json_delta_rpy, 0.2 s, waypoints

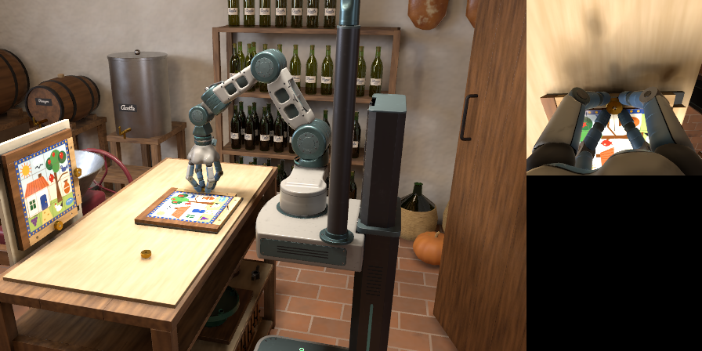R 444 -182 874, 0 0 -100, -69 72 0, 26, tips 0 -23 158, 24 0 158, 0 23 158, -22 0 158. Base. Camera -165 1301 1510, 24 -90 -35, -97 -26 0

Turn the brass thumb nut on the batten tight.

{"arm": {"position": {"x": 0.0, "y": -0.1, "z": -0.1}, "rotation": {"roll": 0.0, "pitch": 0.0, "yaw": -28.5}, "grip": 0.05, "thumb": {"thumb_x": 0.0, "thumb_y": 14.0, "thumb_z": -6.0}, "index": {"index_x": -20.0, "index_y": 0.0, "index_z": -9.0}, "middle": {"middle_x": 0.0, "middle_y": -17.0, "middle_z": -9.0}, "ring": {"ring_x": 15.0, "ring_y": 0.0, "ring_z": -8.0}}}
